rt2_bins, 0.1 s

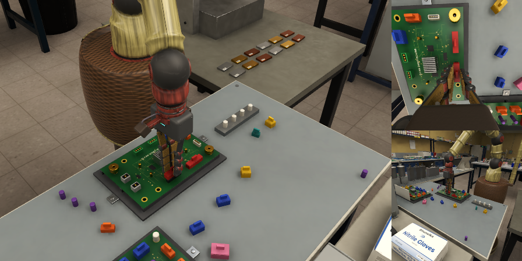R 506 -264 945, 0 0 -100, 100 0 0, 14. Base. Camera 994 -690 1610, -53 55 -65, 71 70 1

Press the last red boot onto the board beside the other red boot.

0 128 128 128 128 128 128 255 128 128 128
